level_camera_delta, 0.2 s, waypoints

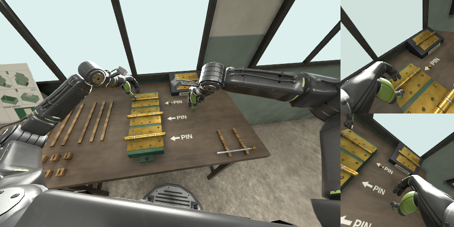R 105 390 367, 0 99 -12, -1 12 99, 22, tips 15 28 124, 24 65 125, 6 66 125, -10 40 66, -22 39 60. L -178 390 459, 32 95 -1, -14 4 -99, 31, tips 15 -24 124, 23 -70 126, 6 -70 125, -10 -41 66, -21 -39 59. Base. Head 7 50. Camera 1317, 0 77 64, 100 0 0

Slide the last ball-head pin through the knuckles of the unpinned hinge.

R541505463492497499501t500500500i500500500m500500500r500500500l500500500 L545508508504507518499t500500500i500500500m500500500r500500500l501500500 B500500500
